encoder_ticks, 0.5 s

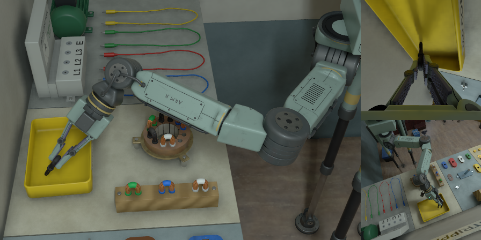R joints -68 96 81 90 124 74 75, 878 314 82, 59 42 -69, -81 32 -50, 11. Torso joints 553. Base. Camera 559 1057 977, 4 -70 -71, -100 -7 1
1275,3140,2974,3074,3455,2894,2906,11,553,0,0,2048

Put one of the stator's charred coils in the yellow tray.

1274,3133,2983,3079,3464,2888,2899,32,553,0,0,2048
